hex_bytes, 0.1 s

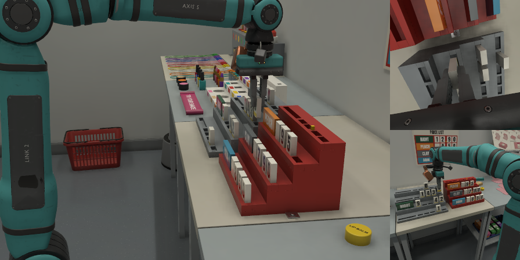R 161 290 1115, 0 100 0, -99 0 -11, 11. Camera 432, 0 31 95, 100 1 0

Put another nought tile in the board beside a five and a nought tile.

8CC7F6734800800800FFF
